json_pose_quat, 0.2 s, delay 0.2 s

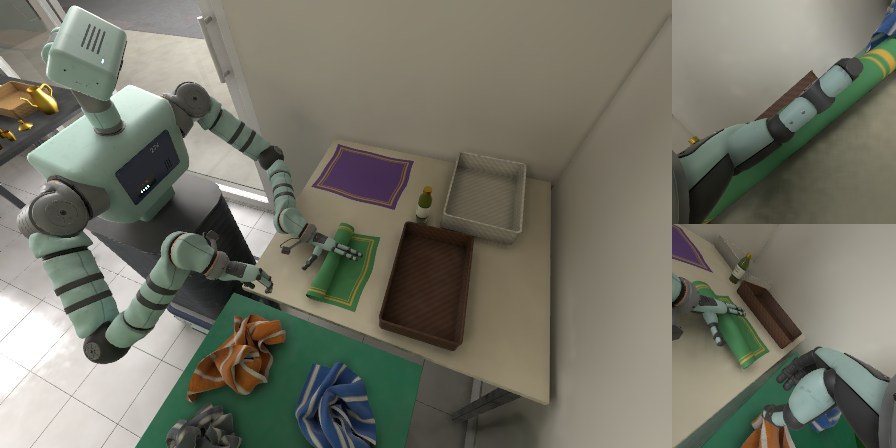R 515 -152 132, 14 3 -99, 97 21 14, 31, tips 13 17 104, 17 61 106, 3 61 105. L 631 61 -19, 47 -10 -88, -88 -6 -47, 81, tips 102 -1 27, 22 -121 81, 3 -129 86. Base. Camera 871 -389 838, -28 54 -79, 92 38 -7
{"right": {"position": [0.515, -0.152, 0.132], "rotation": [0.045, 0.626, 0.777, 0.054], "gripper": 0.031, "thumb": [0.013, 0.017, 0.104], "index": [0.017, 0.061, 0.106], "middle": [0.003, 0.061, 0.105]}, "left": {"position": [0.631, 0.061, -0.019], "rotation": [0.131, -0.695, 0.674, -0.213], "gripper": 0.081, "thumb": [0.102, -0.001, 0.027], "index": [0.022, -0.121, 0.081], "middle": [0.003, -0.129, 0.086]}, "base": [0.000, 0.000, 0.000]}

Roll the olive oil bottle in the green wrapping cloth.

{"right": {"position": [0.517, -0.151, 0.132], "rotation": [0.044, 0.626, 0.777, 0.054], "middle": [0.003, 0.060, 0.105]}, "left": {"position": [0.631, 0.061, -0.017], "rotation": [0.129, -0.695, 0.674, -0.213], "gripper": 0.080, "index": [0.023, -0.121, 0.081]}}
